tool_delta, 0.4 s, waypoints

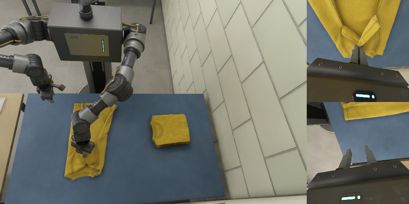R -405 1093 545, 0 100 0, 16 0 -99, 39. L -207 1195 268, -6 97 -22, 94 -2 -35, 2. Base. Camera 2075, 13 88 45, 99 -15 0

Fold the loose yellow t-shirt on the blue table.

R500500500 L498474534500497513498
